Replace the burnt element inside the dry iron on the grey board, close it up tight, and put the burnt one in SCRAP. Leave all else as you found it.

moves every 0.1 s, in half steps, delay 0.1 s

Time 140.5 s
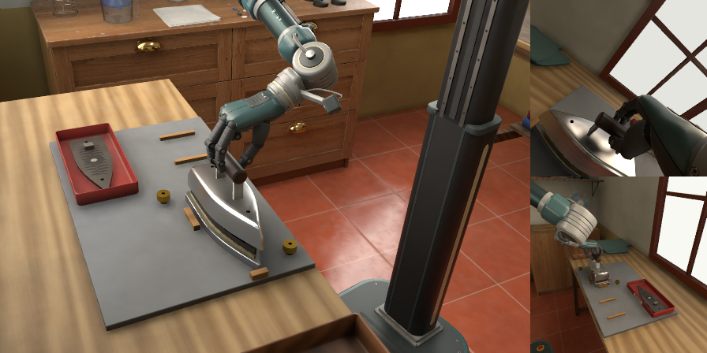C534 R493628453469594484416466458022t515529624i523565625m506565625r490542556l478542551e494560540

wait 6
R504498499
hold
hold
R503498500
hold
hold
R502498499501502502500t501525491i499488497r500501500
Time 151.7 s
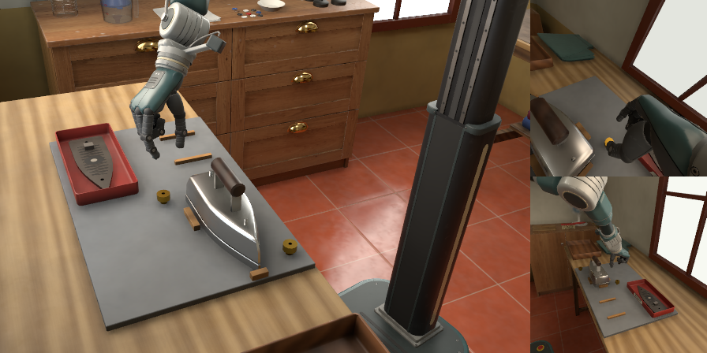C534 R462632469522595480435499424020t515522624i516570625m507543573r490540565l479539559e483529555

R495568504500496497500t501509499i501492499m499500500r500500499l500500499
R505568504t500501500i499500500m500500501r499500500l500500501
R504552499t500507499i500493499m500500499r500500499l500500499
R504536499t499496501i499505501m500500501r500500501l500500501
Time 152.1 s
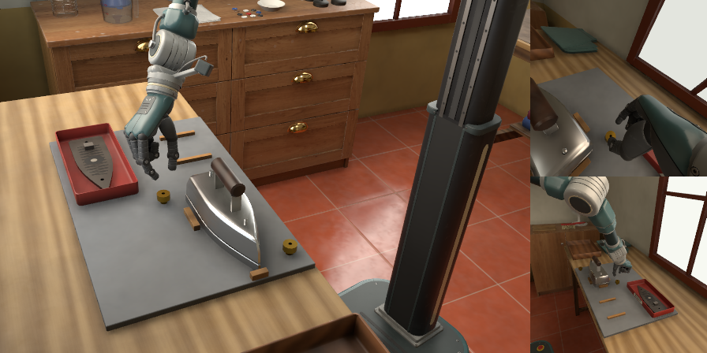C534 R461645470524595481437500423017t515525624i515569625m506543574r490540566l479539559e484537549

R503520500
hold
R504500499i500501500
hold
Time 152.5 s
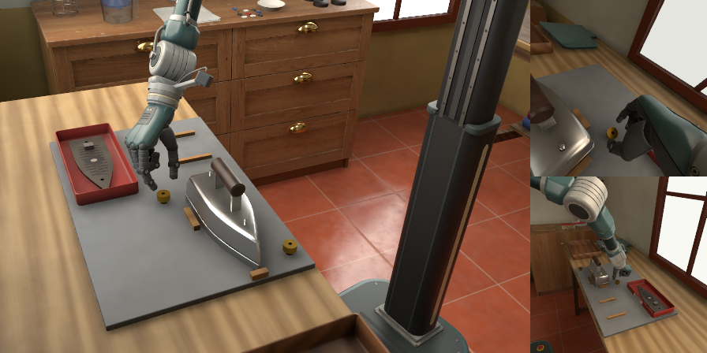C534 R460647470524595481437500423021t515522625i515572626m506543574r490540566l479539560e485540548

hold
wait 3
R502506499t501501500i500499500
R502512499
R503522498
